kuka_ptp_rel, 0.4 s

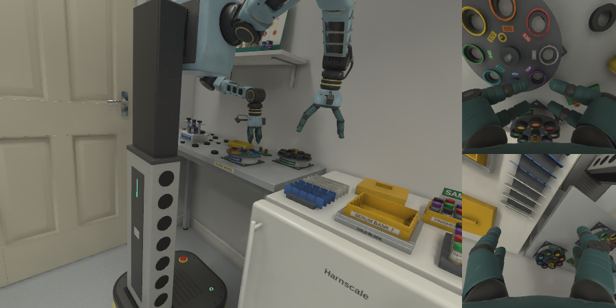R joints 61 120 -86 135 88 -55 -105, 276 -416 1051, 14 9 -99, -51 86 1, 112, tips 19 -66 131, 19 66 131, -19 66 131, -19 -66 131. L joints 58 4 -97 90 54 -79 -41, 342 -87 921, 7 -6 -100, 68 74 1, 24, tips 19 20 109, 19 -20 109, -19 -20 109, -19 20 109. Torso joints 857. Base. Camera -471 -755 1130, 69 68 -25, 72 -68 11

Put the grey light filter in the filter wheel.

R: PTP_REL {A1 0.00, A2 0.11, A3 -0.05, A4 0.04, A5 0.01, A6 0.07, A7 -0.08}
L: PTP_REL {A1 -4.51, A2 -2.60, A3 0.32, A4 -12.81, A5 -9.07, A6 8.20, A7 9.75}
L: GRIP(24.2)
